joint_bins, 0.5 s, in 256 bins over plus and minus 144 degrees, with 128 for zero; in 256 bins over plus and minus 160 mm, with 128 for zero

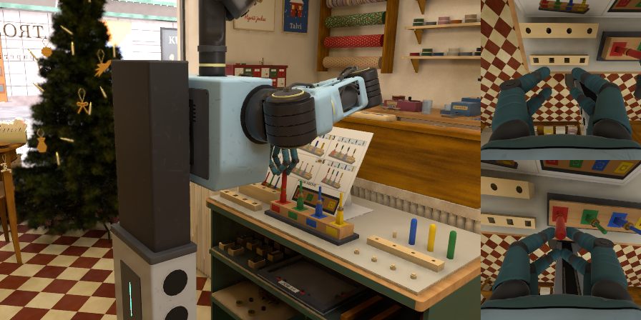R joints 101 -4 -100 85 -78 80 -9, 379 112 158, 0 0 -100, 11 -99 0, 10, tips 18 -14 130, 19 13 131, -19 6 128, -19 -7 128. L joints 117 77 -111 128 -82 90 -39, 371 282 194, 0 -1 -100, 0 -100 1, 30, tips 18 23 131, 19 -23 131, -19 -23 131, -19 23 131. Torso joints 690. Base. Camera -482 -801 481, 59 77 -23, 79 -61 1

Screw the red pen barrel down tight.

130 124 125 122 132 126 180 0 128 128 128 128 128 128 128 128 128 128 128 128 128 128 128 128 128 128 128 69 128 128 128 128 128 128 128 128 128 128 128 128 128 128 128 128
